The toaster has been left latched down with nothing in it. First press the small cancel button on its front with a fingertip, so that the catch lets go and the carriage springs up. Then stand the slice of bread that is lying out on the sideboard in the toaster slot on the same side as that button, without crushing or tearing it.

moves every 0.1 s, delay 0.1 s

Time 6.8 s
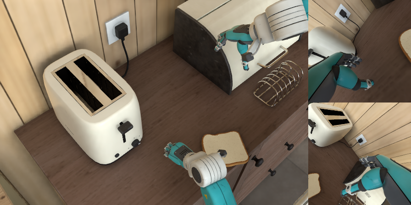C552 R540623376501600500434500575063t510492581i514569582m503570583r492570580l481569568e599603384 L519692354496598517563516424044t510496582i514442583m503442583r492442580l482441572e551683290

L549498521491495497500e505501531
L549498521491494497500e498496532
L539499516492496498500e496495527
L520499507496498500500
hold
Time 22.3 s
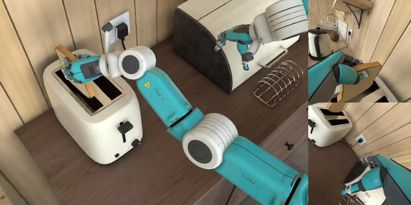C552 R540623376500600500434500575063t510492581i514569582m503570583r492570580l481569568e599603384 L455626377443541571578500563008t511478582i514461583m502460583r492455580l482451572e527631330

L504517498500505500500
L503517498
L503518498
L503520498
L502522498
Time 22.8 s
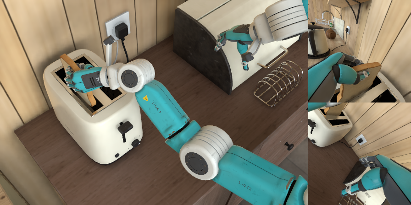C552 R540623376500600500434500575063t510492581i514569582m503570583r492570580l481569568e599603384 L455635377447541574581500558008t511478582i514461583m502460583r492455580l482451572e526640328

L501522497
L501522497
L502520498
L503513498
hold
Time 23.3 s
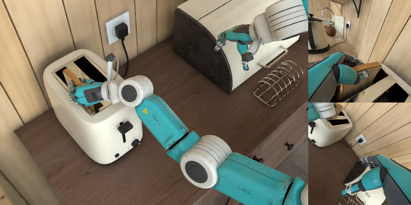C552 R540623376500600500434500575063t510492581i514569582m503570583r492570580l481569568e599603384 L455646377447541574581500558008t511478582i514461583m502460583r492455580l482451572e527646327

hold
hold
hold
hold
L504498497
L505498497
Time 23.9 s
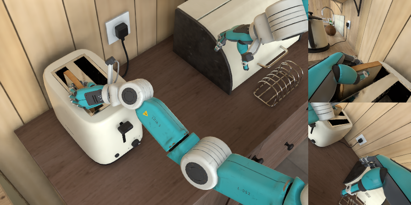C552 R540623376500600500434500575063t510492581i514569582m503570583r492570580l481569568e599603384 L455648377447541574581500558008t511478582i514461583m502460583r492455580l482451572e527647326

hold
hold
hold
L503498498t499507500i500492500m500493500r500497500
L502498497t499516500i500483500m500483500r500489500l500492500
Lt499515500m501485500r500489500
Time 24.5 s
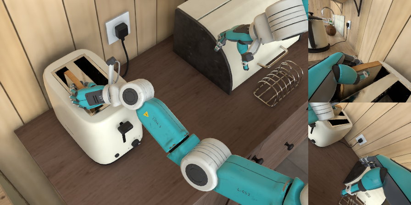C552 R540623376500600500434500575063t510492581i514569582m503570583r492570580l481569568e599603384 L455647377447541574581500558011t511480582i514459583m502459583r492455580l482451572e527648326

L503496496
L506486492m500497500l500498499
L510476488e495501492
L514471482500502500500l500499500e495505487
L519471476500505500500e494509483
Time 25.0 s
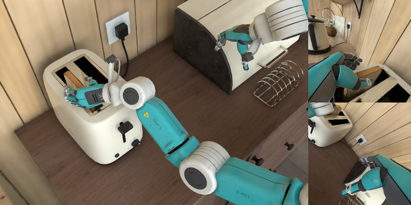C552 R540623376500600500434500575063t510492581i514569582m503570583r492570580l481569568e599603384 L456642374447541574581500558041t510494582i514444583m503444583r492444580l482443572e526649324

L524475467501510500500
L530479461500513500500
L532481458500515500500
L532483460500515501500
L522489475500510501500
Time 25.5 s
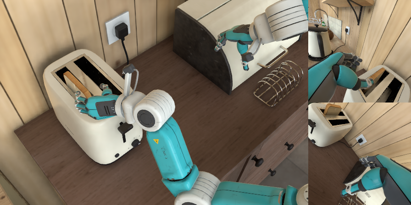C552 R540623376500600500434500575063t510492581i514569582m503570583r492570580l481569568e599603384 L469630357461541582590499543041t510495582i514444583m502444583r492444580l482442572e523656310

L510495490
hold
hold
hold
hold
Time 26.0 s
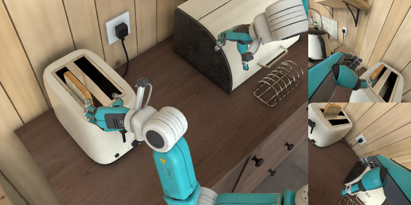C552 R540623376500600500434500575063t510492581i514569582m503570583r492570580l481569568e599603384 L474628351468541586594500535041t510495582i514444583m502444583r492444580l482442572e523658305

hold
L500500500
hold
hold
hold
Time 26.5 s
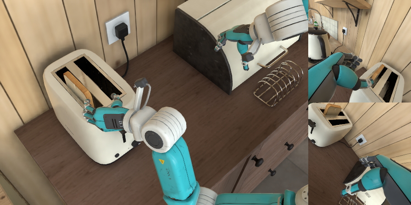C552 R540623376500600500434500575063t510492581i514569582m503570583r492570580l481569568e599603384 L474628351468541586594500535041t510495582i514444583m502444583r492444580l482442572e523658304

hold
hold
hold
hold
hold
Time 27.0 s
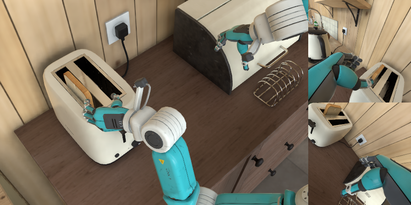C552 R540623376500600500434500575063t510492581i514569582m503570583r492570580l481569568e599603384 L474628351468541586594500535041t510495582i514444583m502444583r492444580l482442572e523658304

hold
hold
hold
hold
hold
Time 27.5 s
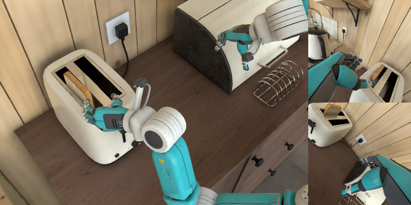C552 R540623376500600500434500575063t510492581i514569582m503570583r492570580l481569568e599603384 L474628351468541586594500535041t510495582i514444583m502444583r492444580l482442572e523658305

done
